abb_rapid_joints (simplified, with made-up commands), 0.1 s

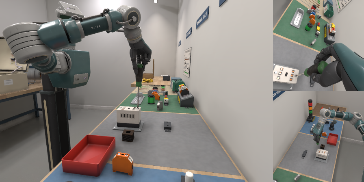R joints 104 52 -81 94 122 -77 -36, 514 -121 262, 2 1 -100, 15 99 2, 24, tips 14 26 125, 23 63 124, 7 67 125, -10 43 56, -22 42 51. Torso joints 595. Base. Camera 713 -770 302, -30 94 -19, 95 30 0
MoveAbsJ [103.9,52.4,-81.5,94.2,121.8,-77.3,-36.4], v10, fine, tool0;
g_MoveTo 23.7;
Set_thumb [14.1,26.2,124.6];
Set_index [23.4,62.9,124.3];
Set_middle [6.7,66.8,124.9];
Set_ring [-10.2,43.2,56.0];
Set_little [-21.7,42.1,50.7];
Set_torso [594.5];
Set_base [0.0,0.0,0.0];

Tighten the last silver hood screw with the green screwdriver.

MoveAbsJ [109.3,56.7,-87.1,104.8,108.3,-67.7,-6.4], v500, fine, tool0;
g_MoveTo 8.5;
Set_thumb [15.9,51.1,116.7];
Set_index [21.5,53.1,121.1];
Set_middle [5.4,52.6,119.4];
Set_ring [-10.6,42.6,55.6];
Set_little [-21.3,42.1,50.7];
Set_base [0.0,0.1,0.0];
